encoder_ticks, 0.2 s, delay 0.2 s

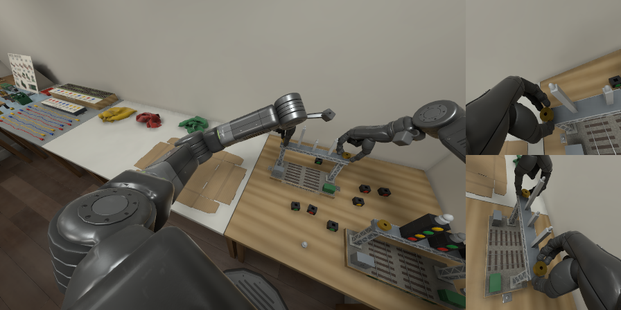R joints 92 9 -87 43 115 -63 -44, 628 9 169, -6 4 -100, 31 95 2, 28, tips 15 25 125, 23 68 125, 6 68 125, -10 40 66, -21 39 59. L joints 63 34 -49 101 28 -102 72, 571 213 170, 6 -5 -100, -86 -50 -3, 25, tips 14 -26 124, 24 -65 125, 6 -66 125, -10 -43 56, -22 -41 51. Torso joints 258. Base. Head 40 43. Camera 92 55 588, 50 47 -73, 64 -77 -5
3090,2153,1056,2537,3358,1332,1549,28,15,25,125,23,68,125,6,68,125,-10,40,66,-21,39,59,2761,2433,1491,3201,2368,890,2864,25,14,-26,124,24,-65,125,6,-66,125,-10,-43,56,-22,-41,51,258,0,0,2048,2504,2542

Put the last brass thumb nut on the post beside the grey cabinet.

3089,2147,1064,2525,3364,1321,1521,28,15,25,124,23,68,125,6,68,125,-10,40,66,-21,39,59,2812,2360,1436,3128,2311,733,3085,26,14,-26,124,24,-67,125,6,-67,125,-10,-41,58,-22,-40,54,257,0,0,2048,2503,2542
